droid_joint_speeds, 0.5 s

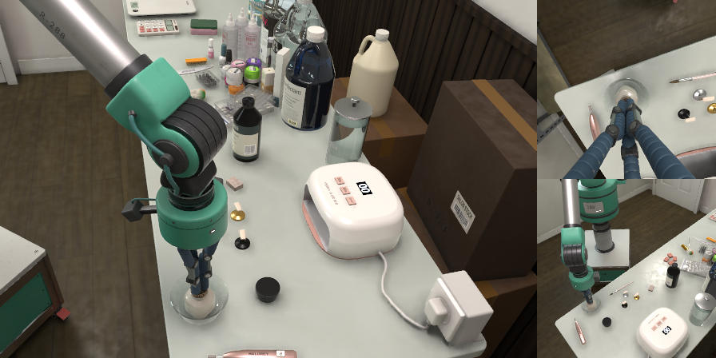R joints -5 47 24 59 0 49 -61, 926 73 71, 2 0 -100, -91 41 -2, 2. Torso joints 98. Camera 1222 -340 746, -31 69 -66, 89 46 6

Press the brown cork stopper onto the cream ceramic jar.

[0.00, -0.05, -0.03, 0.01, 0.00, 0.07, 0.00, 0.98, 0.000]
